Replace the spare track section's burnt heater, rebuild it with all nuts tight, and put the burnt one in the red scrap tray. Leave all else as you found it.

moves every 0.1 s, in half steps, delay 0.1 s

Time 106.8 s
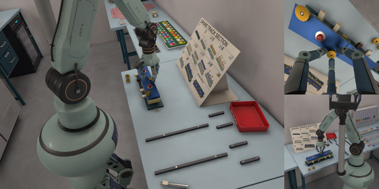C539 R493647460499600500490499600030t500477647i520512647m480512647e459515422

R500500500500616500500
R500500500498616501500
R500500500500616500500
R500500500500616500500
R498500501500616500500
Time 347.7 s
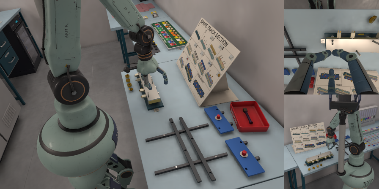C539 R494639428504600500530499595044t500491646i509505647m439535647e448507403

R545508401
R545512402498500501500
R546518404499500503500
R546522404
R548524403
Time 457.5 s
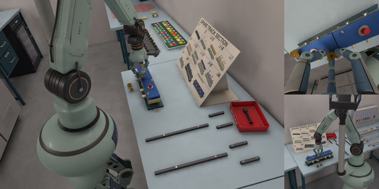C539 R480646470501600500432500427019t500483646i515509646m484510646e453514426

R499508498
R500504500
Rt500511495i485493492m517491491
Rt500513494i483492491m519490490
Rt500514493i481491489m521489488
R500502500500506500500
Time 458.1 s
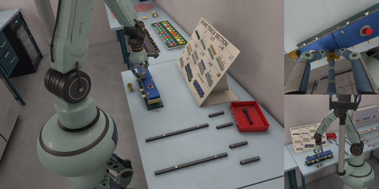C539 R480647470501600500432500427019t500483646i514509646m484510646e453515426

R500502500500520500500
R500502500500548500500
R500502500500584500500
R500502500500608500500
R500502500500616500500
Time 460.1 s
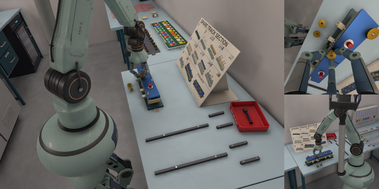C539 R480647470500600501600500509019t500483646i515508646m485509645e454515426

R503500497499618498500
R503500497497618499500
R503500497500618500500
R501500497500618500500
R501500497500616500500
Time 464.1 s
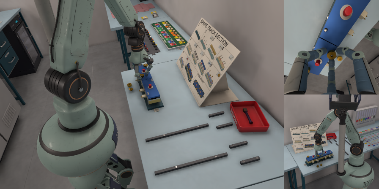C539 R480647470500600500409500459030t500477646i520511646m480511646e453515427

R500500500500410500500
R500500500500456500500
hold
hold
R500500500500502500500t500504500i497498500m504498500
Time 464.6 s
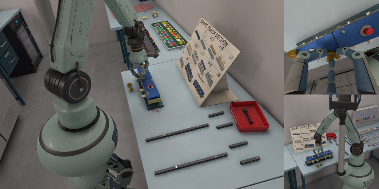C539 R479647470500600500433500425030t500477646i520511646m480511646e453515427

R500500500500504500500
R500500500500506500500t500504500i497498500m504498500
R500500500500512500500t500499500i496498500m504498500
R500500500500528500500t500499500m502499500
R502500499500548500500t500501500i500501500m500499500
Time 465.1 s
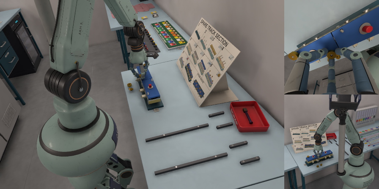C539 R479647470500600500425500434023t500479646i517509647m484510647e453515427

R502500499500576500500t500507498i493497497m508495496
R500500500500600500500t500512495i486493492m514491492
R500500500500612500500t500516492i480489488m520487487
R500500500500616500500t500514493
R500498500500612500500i482490489
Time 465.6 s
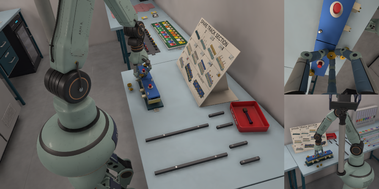C539 R479647470500600500402500520019t500482645i515508645m486511646e454515427

R502498499500612500500m517486489
R502498499500612500500
R502498499500614500500
R502498499500614500500
R502498499500614500500
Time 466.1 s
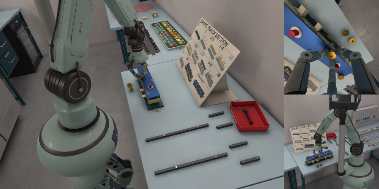C539 R479647470500600500470500595019t500483645i515508645m486511646e454515427

R502498499500614500500
R501498497500616500500
R501498497500612500500
R501498497500612500500m516485489
R501498497500612500500
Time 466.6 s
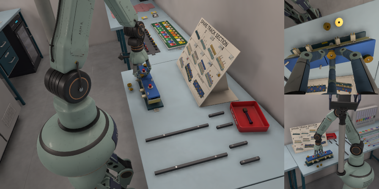C539 R480648470500600500570500571019t500482646i515508645m486510646e454515427

R499498498500612500500
R499498498500614500500
R499498498500614500500
R499498498500612500500
R499498498500614500500
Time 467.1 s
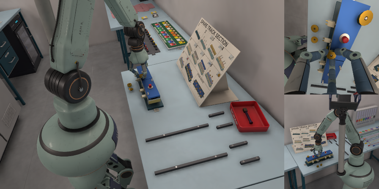C539 R480648470500600500596500473019t500482646i515508645m486510646e454515427

R499498498500616500500
R499498498500616500500
R497498499500612500500t500514493i482491490m515485489
R497498499500612500500
R500498500500614500500
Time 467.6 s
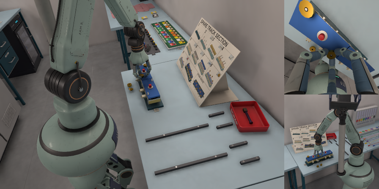C539 R480648470500600500521500402019t500482646i515508645m486510646e454515427

R498498501500606500500
R498498501499564498500
R500498500499522498500
R500498500500504500500
hold
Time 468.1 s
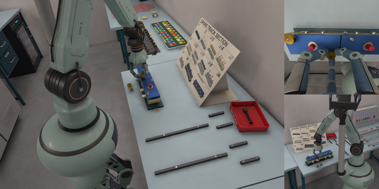C539 R480648470501600500471500404019t500482646i514508645m486509646e453515427

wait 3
R499496503
hold
hold
R500496500500486500500t500511495i487493493m512489493
R500496500500468500500t500504499i495497498m504496498
R498496501500434500500t500499500i501500500m500501500
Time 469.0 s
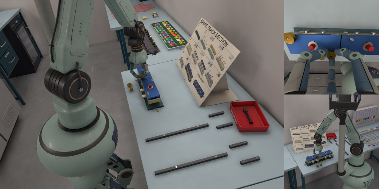C539 R480647470501600500478500402019t500482646i514509646m485509646e453515427

R498496501500402500500t500497500i503501500m498502500
R498498501500386500500
R500500500500384500500m499501499
R500500500500384500500
R500500500501384502500
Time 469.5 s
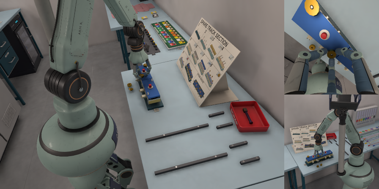C539 R480647470501600500568500426025t500478646i517510646m483511646e453515426

R500500500501386502500
R500500500500384500500
R500500500500384500500i501501500m499501500
R500500500500382500500
R502500499500386500500
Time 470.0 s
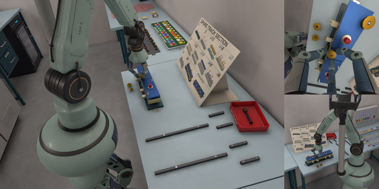C539 R479647470500600500596500527026t500478646i518511646m482511646e453515426

R500500500500386500500t500499500i501500500m498500500
R500500500500382500500m498500501
R500500500500384500500i501501501
R500500500500384500500t500499501i501501501
R500500500500386500500
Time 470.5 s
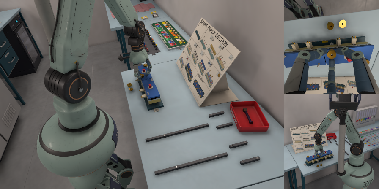C539 R480647470500600500519500598029t500478646i519511646m480512647e453515426

R500500500500384500500
R500500500500384500500
R500500500500382500500
R500500500500384500500
R500500500500384500500
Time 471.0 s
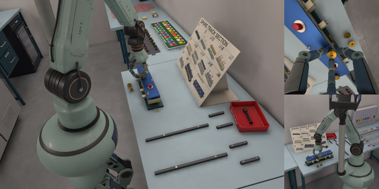C539 R480647470500600500421500561031t500477647i520512647m480512647e453515426

R500500500500384500500
R500500500500384500500
R500500500500386500500
R499500498500384500500
R499500498500392500500
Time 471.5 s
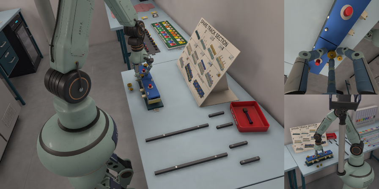C539 R480647470500600499410500457031t500477647i520512647m480512647e453515427

R500500500500434500500
R500500500500476500500
hold
R500500500
hold
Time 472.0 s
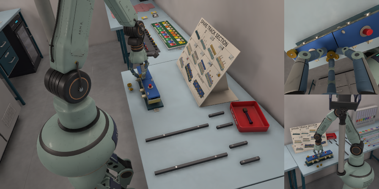C539 R480647470500600499434500425031t500477647i520512647m480512647e453515427

hold
R500502500
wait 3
R500500500500502500500t500506500i495497500m505498500
hold
R500500500500506500500t500506500i495497500m505497500
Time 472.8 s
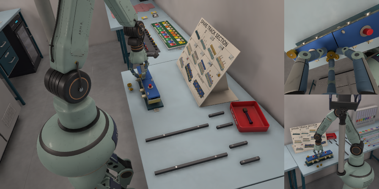C539 R480647470500600499434500425026t500480647i518511647m482511647e453515427

R500500500500512500500t500501500i495497500m505497500
R500500500500528500500t500505498i495497498m504497498
R500500500500548500500t500511494i487493492m512493493
R500502500500578500500t500517491i480489487m518488488
R500500500500600500500t500518491i479489487m519487487
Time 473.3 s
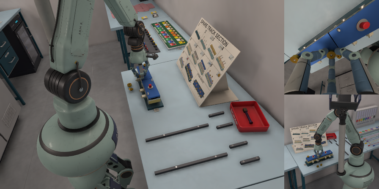C539 R480647470500600499414500448020t500482647i515508647m485510647e454515427

R500500500500610500500
R500500500500614500500
R500498500500614500500m518486488
R502500499500616500500
R502500499500612500500
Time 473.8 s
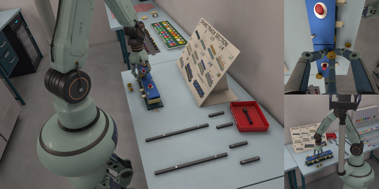C539 R479648470500600500413500549019t500483646i515509646m486510646e454515427

R502498499500614500500
R502500499498614501500
R502500499498614501500
R502498499500614500500t500516492m517485488
R502500499500612500500
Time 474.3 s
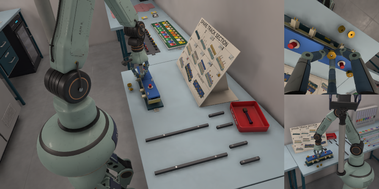C539 R479648470499600500501500600019t500483646i515509646m486511646e454515427

R501500497500614500500
R501498497499614498500
R501500497500614500500
R501500497500614500500m516484488
R501498497500614500500
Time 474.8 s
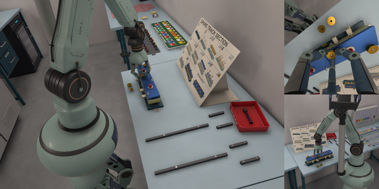C539 R480648470500600501589500546018t500483646i515509646m486510646e454515427

R499500498500614500500
R499500498500614500500
R499500498498614501500
R499500498498614501500
R499500498500612500500
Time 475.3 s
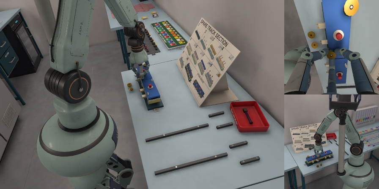C539 R480648470500600500582500443018t500483647i514509646m486510646e454515427

R499500498500612500500
R499500498500614500500
R498500501499614498500
R498500501499604498500
R500500500500566500500
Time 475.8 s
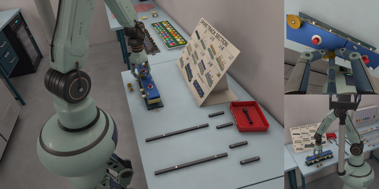C539 R480648470501600500490500400018t500482647i514509646m486509646e453515427

R500498500500524500500
Rt500515493i484490490m513486491
Rt500512495i487492493m510487493
R500500500500498500500t500509496i490494494m508492495
R498500501500486500500t500503498i496498498m503497498
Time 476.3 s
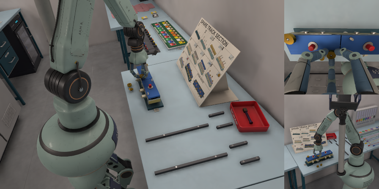C539 R480648470501600500471500404019t500482647i514509646m485509646e453515427

R498500501500468500500t500499500i501501500m500501500
R500500500500434500500t500497500i502501500m498502500
R500500500500400500500t500496500i504502500m497503500
R500500500500386500500i503501500
R500500500498384501500
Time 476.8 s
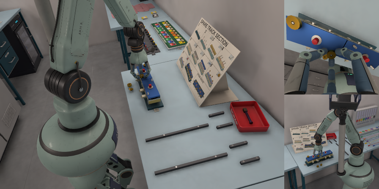C539 R480648470501600501529500404027t500478647i518511646m482511646e453515427

R500500500498384501500i502501500m499500500
R500500500501384502500m499500500
R500500500501384502500
R500500500500384500500
R500500500500384500500
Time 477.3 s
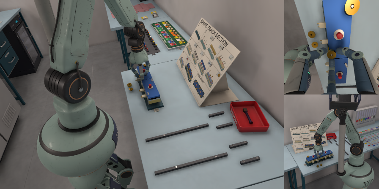C539 R480648470500600500599500483030t500477647i520512647m480512646e454515427

R500500500500384500500
R501500502500386500500
R500500500501384502500
R500500500501384502500
R500500500500386500500
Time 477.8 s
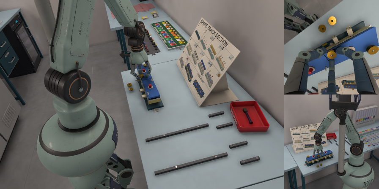C539 R480648470499600500559500581030t500477647i520512647m480512646e454515427

R500500500500382500500
R500500500500384500500
R500500500500386500500
R500500500500384500500
R500500500500384500500
